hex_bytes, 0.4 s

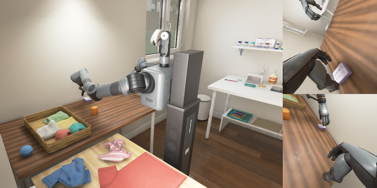R -79 492 1531, 6 100 -2, -96 7 28, 50, tips 17 14 124, 27 80 125, 6 80 125, -16 80 121. L -463 561 1447, -27 90 34, -78 0 -63, 72, tips 17 -3 124, 28 -90 125, 6 -91 125, -17 -92 121. Base. Camera 1378, 1 36 93, 100 -2 0

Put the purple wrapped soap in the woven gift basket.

8008008008008008007A68008008008008008008008008008008008007FD7F383580D7F58063FD8008008007FF7EF8008007FF7F2800800800800800800
